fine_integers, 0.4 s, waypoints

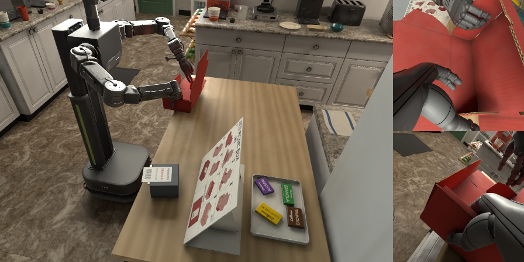R 502 -102 912, -11 5 -99, -5 100 5, 4, tips 14 30 105, 18 47 106, 4 46 105, -10 43 103, -24 42 92. L 546 111 983, 36 16 -92, -46 89 -3, 66, tips 13 1 105, 21 -78 106, 5 -78 106, -9 -34 55, -18 -33 49. Base. Camera 847 -1320 1757, -13 76 -63, 98 19 3
50187,-10205,91184,778,-30323,-728,403,1360,2969,10496,1811,4682,10606,365,4582,10527,-1013,4344,10252,-2416,4226,9165,54571,11078,98267,-6543,26577,962,6614,1260,92,10483,2058,-7787,10583,510,-7776,10573,-853,-3384,5453,-1833,-3256,4899,0,0,0

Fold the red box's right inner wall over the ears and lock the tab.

50210,-10183,91188,756,-30336,-726,0,1261,5169,9596,1682,3441,10143,374,4238,10333,-976,3849,10021,-2216,4125,9165,52882,10892,98794,-11159,25762,98,8060,1253,1039,10326,2006,-8930,10412,509,-8977,10466,-852,-3383,5554,-1813,-3261,4945,0,2,2
